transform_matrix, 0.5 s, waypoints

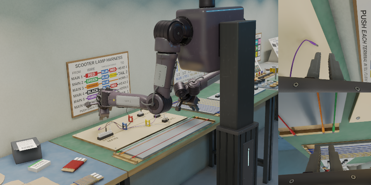R 328 -232 853, 9 -70 -71, 99 13 0, 15. L 581 262 877, 66 -23 -72, 64 -33 69, 15. Base. Camera -939 1242 1442, 75 -62 -24, -65 -76 -5
right matrix: -0.091 0.992 0.090 0.328 0.699 0.128 -0.703 -0.232 -0.709 -0.001 -0.705 0.853; gripper: 0.015
left matrix: 0.394 0.644 0.656 0.581 0.917 -0.327 -0.230 0.262 0.066 0.692 -0.719 0.877; gripper: 0.015
base: 0.000 0.000 0.000

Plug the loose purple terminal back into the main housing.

right matrix: -0.090 0.992 0.090 0.328 0.700 0.128 -0.703 -0.232 -0.709 0.000 -0.705 0.853
left matrix: 0.156 0.858 0.489 0.594 0.886 0.097 -0.453 0.262 -0.436 0.504 -0.746 0.869
